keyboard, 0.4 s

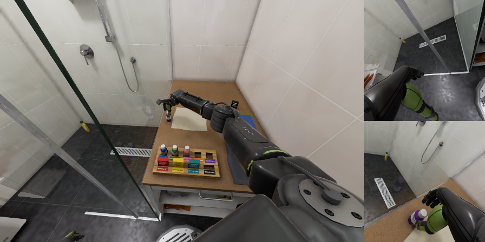R -100 518 670, -11 99 7, -43 -11 90, 48, tips 15 16 125, 21 78 126, 4 79 125, -13 79 122, -28 81 109. L -403 698 2, 7 98 -16, 45 -17 -88, 96, tips 15 12 123, 21 -106 124, 4 -106 125, -13 -107 122, -28 -104 102. Base. Head -27 42. Camera 1421, 0 67 74, 100 0 0

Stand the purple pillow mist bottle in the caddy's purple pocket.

R> f10
